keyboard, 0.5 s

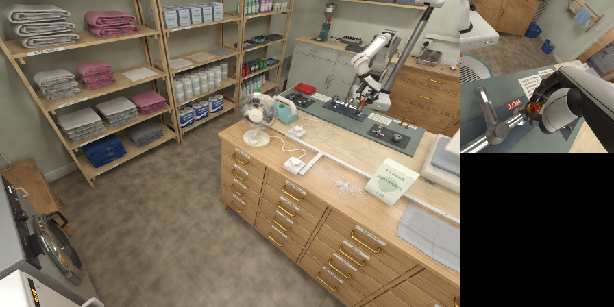R 937 675 1326, -1 100 0, 98 1 -19, 25, tips 21 43 176, 33 90 178, 9 89 178, -14 61 79, -31 59 72. Base. Camera 1662, 2 66 75, 100 -2 0

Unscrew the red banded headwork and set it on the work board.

> f1 e10 z6 thumb -1 -20 5 index 2 13 3 middle 0 11 3
